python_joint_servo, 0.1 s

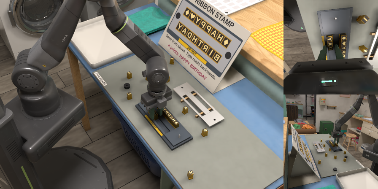R joints 53 44 97 0 39 61, 275 -401 54, 0 0 -100, 91 -40 0, 26. Torso joints 445. Base. Camera -471 -849 1072, 57 39 -72, 56 -83 -1
arm.servo_j([0.931, 0.768, 1.699, -0.005, 0.676, 1.060])
arm.gripper.move(0.026)
torso.move(0.445)
base.move(0.000, 0.000, 0.000)

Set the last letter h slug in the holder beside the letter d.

arm.servo_j([0.934, 0.750, 1.696, -0.005, 0.696, 1.057])
